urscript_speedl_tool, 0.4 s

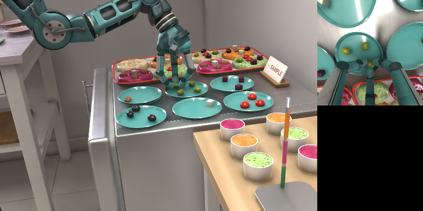R 19 361 964, 0 100 0, -86 0 51, 16, tips 0 -17 152, 13 8 153, -14 8 152. Base. Camera 1235, -3 41 91, 100 8 0

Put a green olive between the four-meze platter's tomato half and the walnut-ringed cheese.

speedl(in_tool([-0.052, 0.060, -0.069, 0.01, 0.01, 0.10]), a=5)
rq_move(253)
set_thumb([0.000, 0.000, 0.000])
set_index([0.000, 0.000, 0.000])
set_middle([0.000, 0.000, 0.000])
set_base([0.000, 0.000, 0.000])
